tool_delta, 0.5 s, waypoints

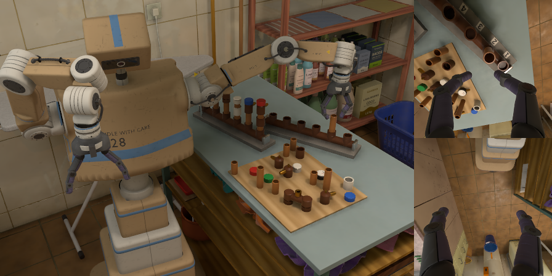R -305 710 932, 0 100 0, 94 0 35, 126, tips 0 -74 146, 0 74 147. L 456 866 1512, -4 100 0, 98 4 19, 41, tips 0 29 146, 0 -29 146. Base. Camera 1826, -2 53 85, 100 4 0

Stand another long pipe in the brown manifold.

R500500500 L326410521497499497499i500500500
